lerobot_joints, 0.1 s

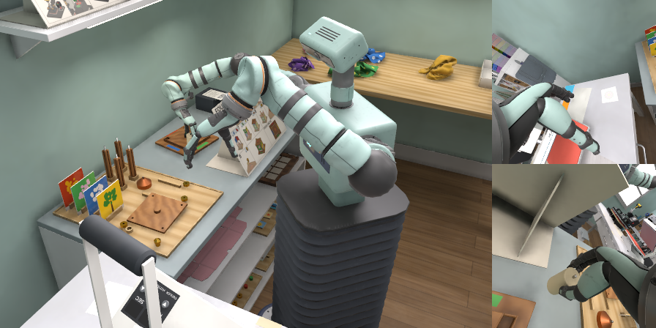R joints 51 88 -68 68 -79 109 23, 371 -510 123, -1 0 -100, -28 96 1, 29, tips 13 18 104, 21 59 106, 5 60 105. L joints 114 80 -65 97 131 -113 82, 471 260 512, 0 0 -100, -100 0 0, 81, tips 13 10 103, 18 -89 104, 3 -90 105. Torso joints 307. Base. Camera 658 1058 1036, -26 -79 -55, -95 31 0
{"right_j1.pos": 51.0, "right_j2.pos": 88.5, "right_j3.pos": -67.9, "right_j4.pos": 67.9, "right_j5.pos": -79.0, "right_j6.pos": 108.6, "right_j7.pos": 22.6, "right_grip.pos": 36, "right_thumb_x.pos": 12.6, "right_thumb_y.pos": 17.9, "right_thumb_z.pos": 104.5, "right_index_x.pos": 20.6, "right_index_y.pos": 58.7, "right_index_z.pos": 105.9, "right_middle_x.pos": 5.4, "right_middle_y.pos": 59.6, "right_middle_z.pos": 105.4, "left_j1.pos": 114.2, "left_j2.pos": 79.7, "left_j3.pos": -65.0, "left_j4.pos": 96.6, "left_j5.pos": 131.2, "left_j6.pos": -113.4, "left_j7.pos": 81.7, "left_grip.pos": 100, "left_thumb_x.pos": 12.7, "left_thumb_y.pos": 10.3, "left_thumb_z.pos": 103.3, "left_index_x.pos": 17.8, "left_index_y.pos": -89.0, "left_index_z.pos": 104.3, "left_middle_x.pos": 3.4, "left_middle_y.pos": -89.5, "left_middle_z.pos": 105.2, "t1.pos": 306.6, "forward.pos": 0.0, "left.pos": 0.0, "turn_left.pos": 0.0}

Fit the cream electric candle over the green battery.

{"right_j1.pos": 45.7, "right_j2.pos": 91.9, "right_j3.pos": -64.8, "right_j4.pos": 65.8, "right_j5.pos": -69.8, "right_j6.pos": 100.8, "right_j7.pos": 33.4, "right_grip.pos": 17, "right_thumb_x.pos": 14.6, "right_thumb_y.pos": 34.7, "right_thumb_z.pos": 100.5, "right_index_x.pos": 19.0, "right_index_y.pos": 48.7, "right_index_z.pos": 103.7, "right_middle_x.pos": 5.1, "right_middle_y.pos": 51.5, "right_middle_z.pos": 102.3, "left_j1.pos": 114.2, "left_j2.pos": 79.7, "left_j3.pos": -65.0, "left_j4.pos": 96.6, "left_j5.pos": 131.1, "left_j6.pos": -113.5, "left_j7.pos": 81.7, "left_grip.pos": 100, "left_thumb_x.pos": 12.7, "left_thumb_y.pos": 10.3, "left_thumb_z.pos": 103.3, "left_index_x.pos": 17.8, "left_index_y.pos": -89.0, "left_index_z.pos": 104.3, "left_middle_x.pos": 3.4, "left_middle_y.pos": -89.5, "left_middle_z.pos": 105.2, "t1.pos": 306.6, "forward.pos": 0.0, "left.pos": 0.0, "turn_left.pos": 0.0}
